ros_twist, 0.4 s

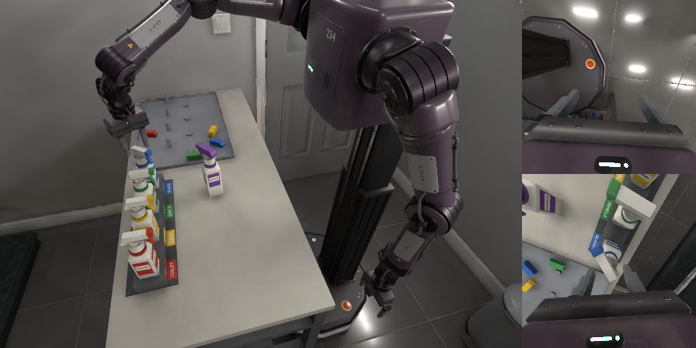R 634 -207 1058, 0 0 -100, 89 46 0, 52. L -59 281 568, -1 0 -100, 0 100 0, 110. Base. Camera 453 595 1625, -20 -70 -69, -96 28 0

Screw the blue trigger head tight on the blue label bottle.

right_twist: {linear: {x: 0.002, y: 0.001, z: -0.019}, angular: {x: 0.00, y: 0.01, z: 0.19}}
right_gripper: {position: 0.000}
left_twist: {linear: {x: 0.000, y: 0.000, z: 0.000}, angular: {x: 0.00, y: 0.00, z: 0.00}}
left_gripper: {position: 0.110}
cmd_vel: {linear: {x: 0.000, y: 0.000}, angular: {z: 0.000}}
